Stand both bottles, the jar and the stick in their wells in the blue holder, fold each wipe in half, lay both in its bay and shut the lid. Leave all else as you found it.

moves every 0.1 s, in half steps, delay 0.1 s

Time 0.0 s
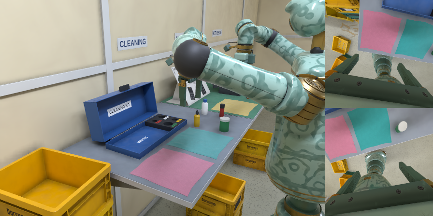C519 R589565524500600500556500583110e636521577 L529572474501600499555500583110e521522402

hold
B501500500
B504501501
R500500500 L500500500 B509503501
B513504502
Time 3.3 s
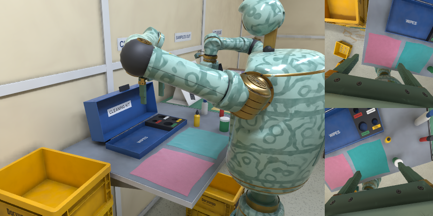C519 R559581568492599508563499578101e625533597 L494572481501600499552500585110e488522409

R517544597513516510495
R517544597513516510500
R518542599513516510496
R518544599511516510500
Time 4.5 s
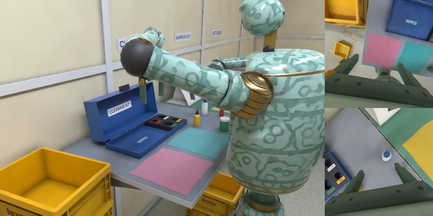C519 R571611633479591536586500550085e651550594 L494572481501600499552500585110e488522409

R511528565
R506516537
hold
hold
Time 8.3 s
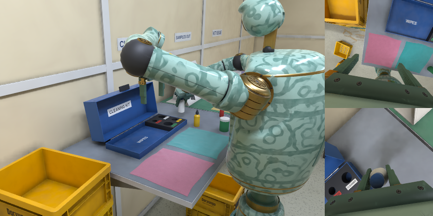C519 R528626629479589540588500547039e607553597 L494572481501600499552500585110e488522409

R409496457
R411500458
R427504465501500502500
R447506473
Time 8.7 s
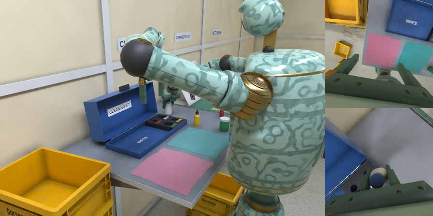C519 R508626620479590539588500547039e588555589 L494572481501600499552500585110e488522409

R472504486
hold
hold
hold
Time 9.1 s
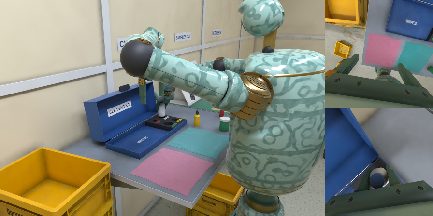C519 R500627616479589540588500547039e581557585 L494572481501600499552500585110e488522409

hold
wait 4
R500500500
R501504497
R500510496
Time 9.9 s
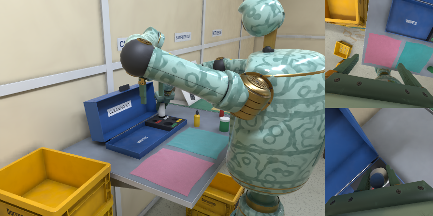C519 R500627616478589540588500547039e581557585 L494572481501600499552500585110e488522409

R501516497
R502524499
R502530499
R500524500
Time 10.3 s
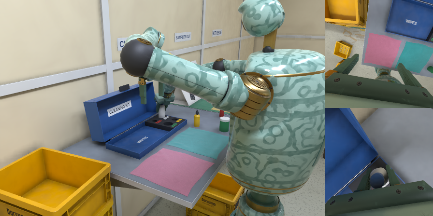C519 R500631616478589540588500547039e580559584 L494572481501600499552500585110e488522409

R500514500
R501506497
hold
hold
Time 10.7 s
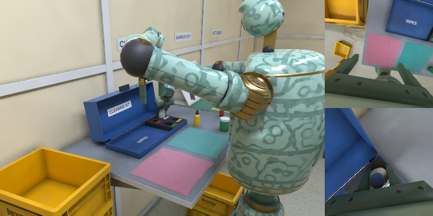C519 R500635616478589540588500547039e579562583 L494572481501600499552500585110e488522409

hold
R501498502500500500518
hold
hold
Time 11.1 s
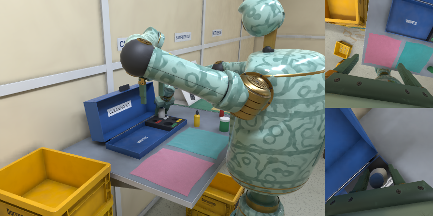C519 R500635616478589540588500547057e579562583 L494572481501600499552500585110e488522409

hold
R501482497
R502452499
R507424501
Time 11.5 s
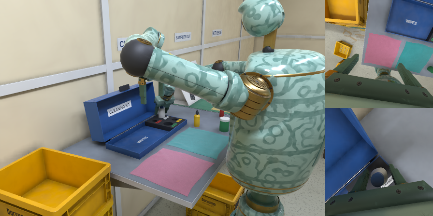C519 R500632616478589540588500547057e580561584 L494573481501600499552500585110e488522409

R514408502499502498500
R535412504497506499500
R562428507497508499500
R587454514497508497503
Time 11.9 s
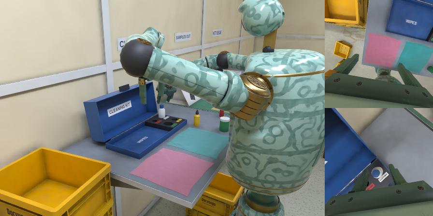C519 R505614617479589540589501545057e585550588 L494573481501600499552500585110e488522409

R599482515495508498500
R603500515495508498503
R606506516497508497500
R607508514497508497503
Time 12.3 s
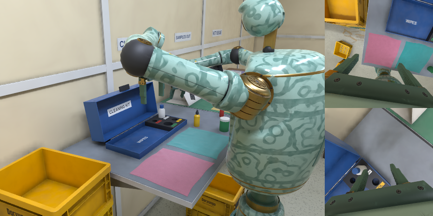C519 R527610620482591538592501540062e604544596 L494572481501600499552500585110e488522409

R607508514495510498500
R608508516495510498503
R606508516497508497500
R605508514497508497500
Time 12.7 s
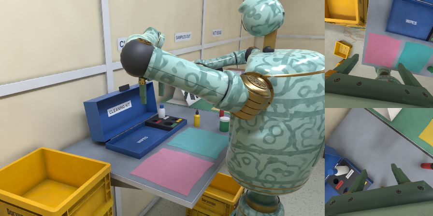C519 R549612623485592537594501534068e625545598 L494572481501600499552500585110e488522409

R605508514495508498500
R606508516495508498504
R606508516497510497500
R605508514497510497500
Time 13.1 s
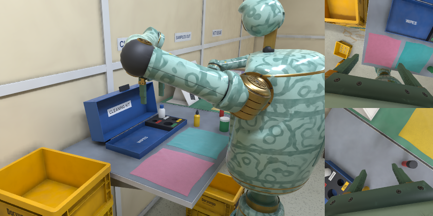C519 R572613627489593535596501529072e646548596 L494572481501600499552500585110e488522409

R603506515497508497500
R593506513497506497500
R577506511
R552504508
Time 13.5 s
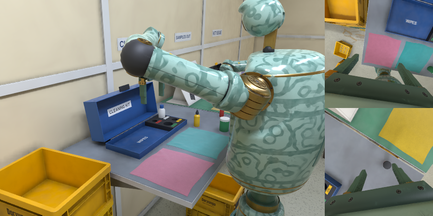C519 R593615630492594533597500523072e664553588 L494572481501600499552500585110e488522409

R523500503
hold
hold
hold
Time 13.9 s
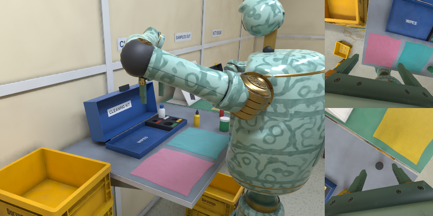C519 R598615631492594533597500523072e669554585 L494572481501600499552500585110e488522409

R500530504
R500562509500502500484
R497580512
R496582515500500500482
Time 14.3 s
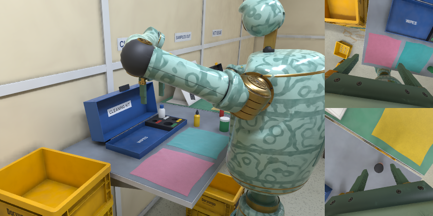C519 R598627633493594533597500522056e665554587 L494572481501600499552500585110e488522409

R496564515
R497542512
R498522505
hold
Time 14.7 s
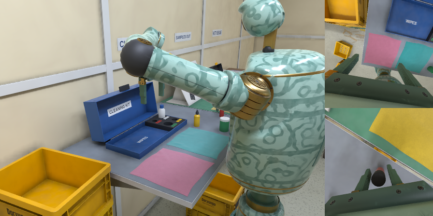C519 R597637635493594533597500523046e660554590 L494572481501600499552500585110e488522409

hold
R500498500501500502460
R500498500501500502460
R502500499500500500472
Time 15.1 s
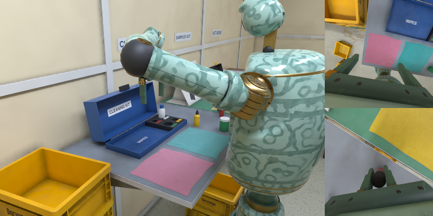C519 R597637635492594533597500523027e660554590 L494572481501600499552500585110e488522409

hold
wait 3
R481478491
R456458485
R428460477500496500500
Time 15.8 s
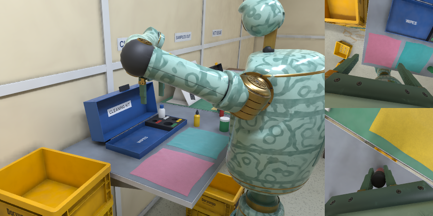C519 R595636635492594533597500523027e660553590 L494572481501600499552500585110e488522409

R412474469500492500500
R401484465500488500500e427484528
R401490465500486500500
R402490467500484500500
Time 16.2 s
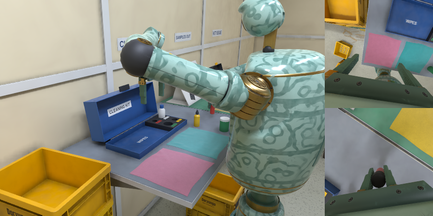C519 R577629629491594533596500528027e648551595 L494572481501600499552500585110e488522409

R403490464500484500500
R401490465501484502500
R401490465501484502500
R403490464498484501500
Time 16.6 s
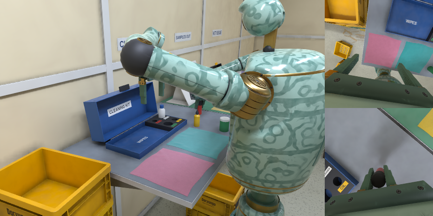C519 R556627621487594532592500539027e630549598 L494572481501600499552500585110e488522409

R401490465498482501500
R401490465501482502500
R401490465501484502500
R403490464500484500500
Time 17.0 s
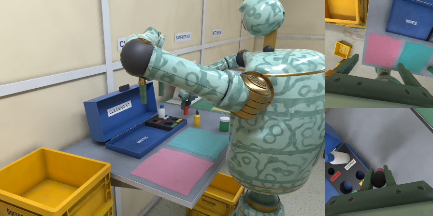C519 R534626614483594529586500550027e611549597 L494572481501600499552500585110e488522409

R403490464500484500500
R401488465501484502500
R402490467501484502500
R402494467501484502500
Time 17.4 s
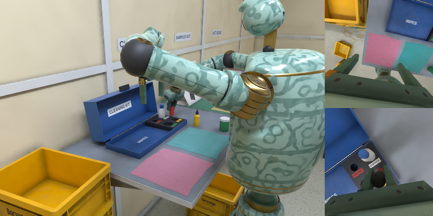C519 R512624606480594527580500560027e592550592 L494572481501600499552500585110e488522409

R407500467501484502500
R427512473
R451522483501496502500
R477516493
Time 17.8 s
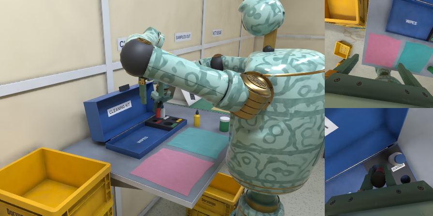C519 R491625598477594524573500568027e572555579 L494573481501600499552500585110e488522409

R496504500
hold
hold
R501504502
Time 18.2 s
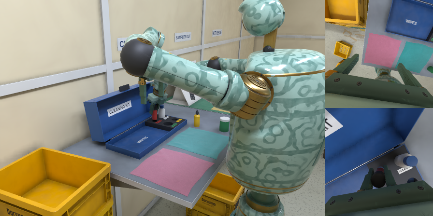C519 R489627598477594524573500568027e572556578 L494572481501600499552500585110e488522409

R501510502499500498500
R501514502
R501518502501500497500
R502524499
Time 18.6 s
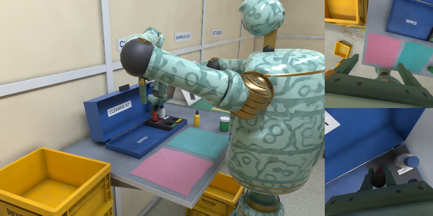C519 R489629598477594524573500568027e571557577 L494572481501600499552500585110e488522409

R502530499
R502526499
R500514500
R500506500
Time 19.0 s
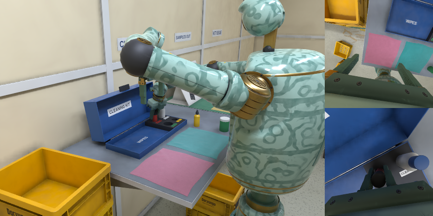C519 R490635598478595524573499568027e570561575 L494572481501600499552500585110e488522409

hold
hold
hold
R502498499500500500517
hold
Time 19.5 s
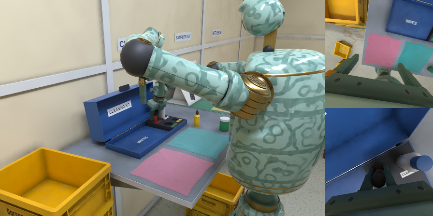C519 R489636598478595524573499569027e570561575 L494572481501600499552500585110e488522409

hold
hold
R500480500
R500448500
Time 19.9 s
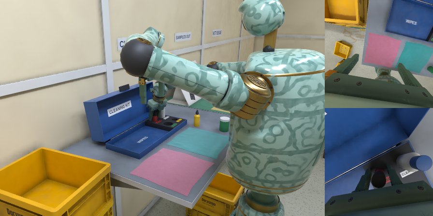C519 R490635598478595524573499569044e570560575 L494572481501600499552500585110e488522409

R504420498
R511404500
R528406499500500500508
R555422495
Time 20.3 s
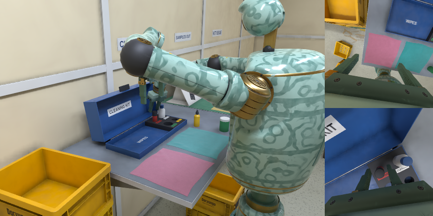C519 R490620598478594525573499569044e572551579 L494572481501600499552500585110e488522409

R583450494498500501508
R600482493
R609504493500500500509
R608512491
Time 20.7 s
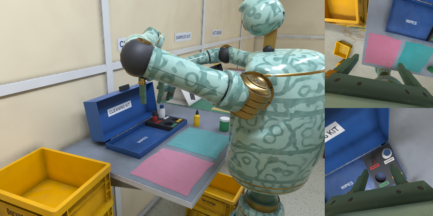C519 R506609597477594525573500569060e589541590 L494572481501600499552500585110e488522409

R608516491499500498508
R608518491
R608518491
R608516491
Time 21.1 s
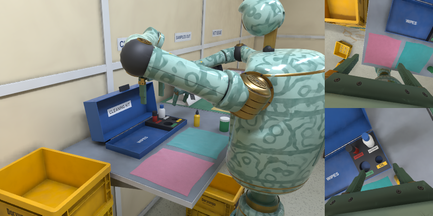C519 R529612596476594525572500569077e610541597 L494572481501600499552500585110e488522409

R599516491
R583514494498500501500
R555508495
R527504497
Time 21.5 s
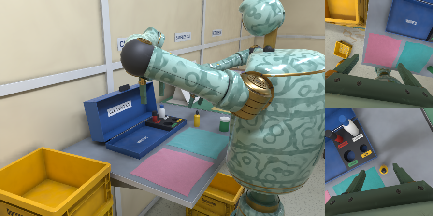C519 R550615594476594525572500569077e630544598 L494572481501600499552500585110e488522409

hold
hold
R500500500
hold
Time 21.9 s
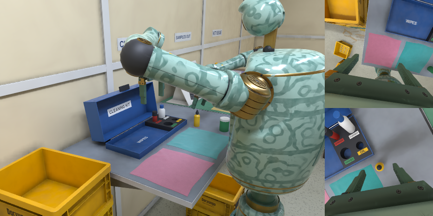C519 R553616594476594525572500569077e634545598 L494573481501600499552500585110e488522409

R500504500
R498530501
R498560501500500500486
R495576502
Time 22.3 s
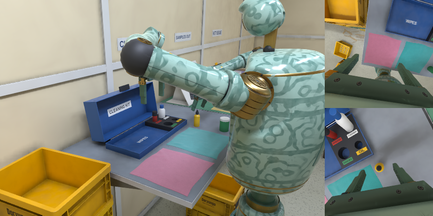C519 R553623594476594525573500569077e632547598 L494572481501600499552500585110e488522409

R492578506500500500475
R491564509
R492542508
R497520503
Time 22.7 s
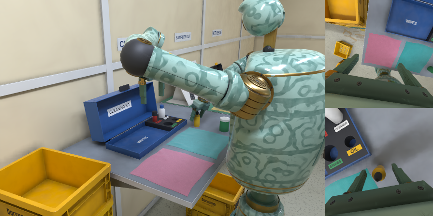C519 R551636596477594524573500569056e627551599 L494572481501600499552500585110e488522409

hold
hold
R500498500500500500460
R500500500500500500460
